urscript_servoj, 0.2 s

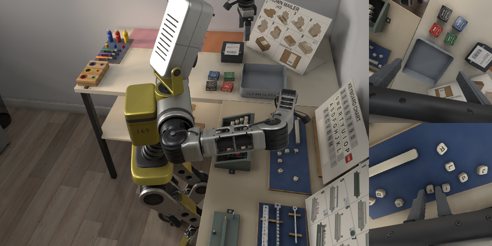R joints 98 9 -109 78 -78 74 90, 474 -2 36, 0 0 -100, -39 -92 0, 20. L joints -13 129 26 88 128 -99 15, 388 392 316, 0 0 -100, 0 100 0, 110. Torso joints 377. Base. Camera 73 -932 1051, 1 73 -69, 99 -7 -7
servoj([1.7165, 0.1527, -1.9106, 1.3656, -1.3572, 1.2975, 1.5629]) # right
rq_move(209) # right
servoj([-0.2198, 2.2521, 0.4502, 1.5381, 2.2361, -1.7247, 0.2551]) # left
rq_move(0) # left
set_torso([0.377])
set_base([0.000, 0.000, 0.0000])

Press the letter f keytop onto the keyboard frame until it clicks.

servoj([1.7157, 0.1512, -1.9120, 1.3635, -1.3617, 1.2930, 1.5631]) # right
set_base([0.000, 0.000, 0.0002])
